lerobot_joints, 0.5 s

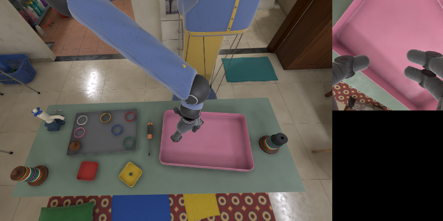R joints 105 37 -123 107 -63 5 30, 734 -220 187, 0 1 -100, -60 80 1, 56, tips 0 -40 165, 15 39 166, -15 39 166. Torso joints 825. Base. Camera 997 -295 914, -48 -3 -88, 1 100 -4
{"j1.pos": 105.2, "j2.pos": 37.1, "j3.pos": -123.3, "j4.pos": 106.9, "j5.pos": -63.3, "j6.pos": 5.1, "j7.pos": 30.3, "grip.pos": 37, "thumb_x.pos": 0.0, "thumb_y.pos": -39.9, "thumb_z.pos": 165.0, "index_x.pos": 15.2, "index_y.pos": 38.6, "index_z.pos": 166.2, "middle_x.pos": -15.2, "middle_y.pos": 38.8, "middle_z.pos": 166.2, "t1.pos": 825.2, "forward.pos": 0.0, "left.pos": 0.0, "turn_left.pos": 0.0}

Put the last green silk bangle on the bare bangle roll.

{"j1.pos": 106.6, "j2.pos": 48.0, "j3.pos": -125.1, "j4.pos": 106.0, "j5.pos": -65.4, "j6.pos": 4.8, "j7.pos": 7.8, "grip.pos": 37, "thumb_x.pos": 0.0, "thumb_y.pos": -39.9, "thumb_z.pos": 164.9, "index_x.pos": 15.2, "index_y.pos": 38.7, "index_z.pos": 166.1, "middle_x.pos": -15.2, "middle_y.pos": 38.9, "middle_z.pos": 166.1, "t1.pos": 824.2, "forward.pos": 0.0, "left.pos": 0.0, "turn_left.pos": 0.0}
